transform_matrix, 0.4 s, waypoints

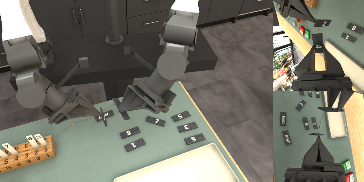R 447 -83 164, 27 61 -74, 95 -4 31, 0. L 469 -3 203, 34 -60 -72, -45 57 -69, 24. Camera 812 -21 666, -65 10 -76, 15 99 0
right matrix: -0.155 0.950 0.270 0.447 0.790 -0.045 0.611 -0.083 0.593 0.308 -0.744 0.164; gripper: 0.000
left matrix: -0.823 -0.452 0.343 0.469 -0.563 0.568 -0.600 -0.003 0.077 -0.687 -0.722 0.203; gripper: 0.024

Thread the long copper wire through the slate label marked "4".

right matrix: -0.148 0.952 0.269 0.447 0.788 -0.051 0.613 -0.083 0.597 0.302 -0.743 0.165
left matrix: -0.821 -0.456 0.343 0.469 -0.565 0.567 -0.600 -0.003 0.079 -0.686 -0.723 0.201; gripper: 0.014
